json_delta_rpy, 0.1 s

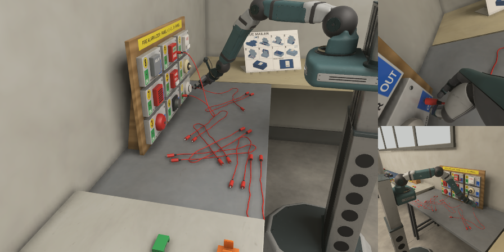R 735 -285 877, 79 29 -54, 4 -91 -42, 10, tips 16 30 124, 15 65 125, 6 44 66. Base. Camera 155 1236 1442, 34 -83 -45, -93 -36 -4

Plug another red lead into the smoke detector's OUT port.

{"arm": {"position": {"x": -2.5, "y": -0.4, "z": -0.4}, "rotation": {"roll": -0.7, "pitch": 0.0, "yaw": 0.4}}}
